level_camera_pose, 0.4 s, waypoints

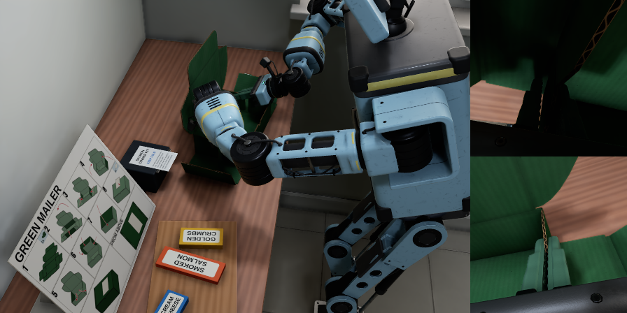R 23 1082 1491, -85 45 27, 31 1 95, 2. L 13 1110 1238, 34 94 -10, 31 0 95, 16. Base. Camera 1982, 1 67 74, 100 -2 0
R506770623415545527531501595002 L503778560534594490531500595016 B500500500

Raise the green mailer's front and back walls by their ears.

R506771623415545527531501595000 L503777560534594490531500595058
